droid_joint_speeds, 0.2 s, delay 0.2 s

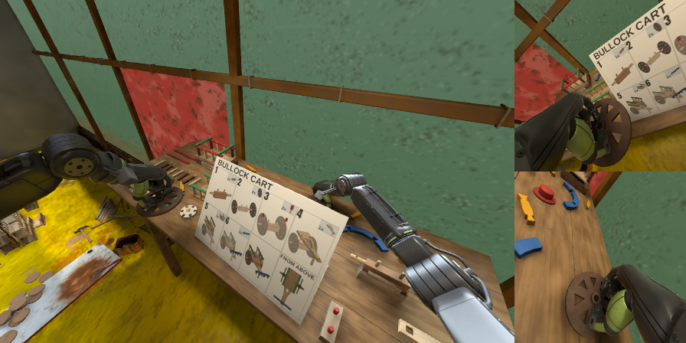R joints 56 23 -44 56 45 -55 -7, 685 -209 21, 9 -9 -99, 91 41 5, 17, tips 17 25 106, 17 69 107, 6 44 74, -10 40 66, -21 39 59. L joints 79 77 -66 117 81 -68 21, 455 307 216, 0 0 -100, -94 34 0, 10, tips 17 -29 107, 18 -63 108, 6 -44 63, -10 -42 56, -22 -42 50. Torso joints 395. Base. Camera 109 8 581, 81 7 -58, 8 -100 0

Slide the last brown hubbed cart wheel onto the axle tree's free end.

[-0.01, 0.00, 0.00, -0.01, 0.00, 0.01, 0.00, 0.83, 0.000, 0.000, 0.000, 0.000, 0.000, 0.000, 0.000, 0.000, 0.000, 0.000, 0.000, 0.000, 0.000, 0.000, 0.000, 0.00, 0.00, 0.00, 0.00, 0.00, 0.00, 0.00, 1.00, 0.000, 0.000, 0.000, 0.000, 0.000, 0.000, 0.000, 0.000, 0.000, 0.000, 0.000, 0.000, 0.000, 0.000, 0.000, 0.000, 0.000, 0.000, 0.00]
